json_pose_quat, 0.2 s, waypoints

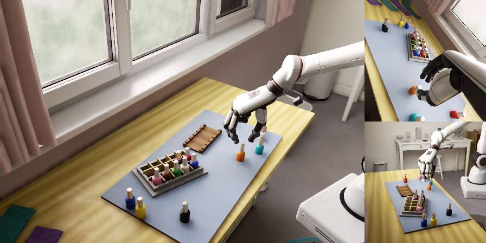R 448 197 111, 1 1 -100, 54 84 1, 33, tips 21 39 176, 34 93 178, 9 94 177, -14 57 94, -30 56 84. Camera -210 923 782, 69 -48 -54, -55 -83 3
{"arm": {"position": [0.448, 0.197, 0.111], "rotation": [0.001, 0.284, 0.959, 0.007], "gripper": 0.033, "thumb": [0.021, 0.039, 0.176], "index": [0.034, 0.093, 0.178], "middle": [0.009, 0.094, 0.177], "ring": [-0.014, 0.057, 0.094], "little": [-0.030, 0.056, 0.084]}}

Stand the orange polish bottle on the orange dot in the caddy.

{"arm": {"position": [0.448, 0.195, 0.110], "rotation": [-0.001, 0.283, 0.959, 0.003], "gripper": 0.032, "thumb": [0.022, 0.039, 0.176], "index": [0.033, 0.093, 0.178], "middle": [0.009, 0.093, 0.177]}}
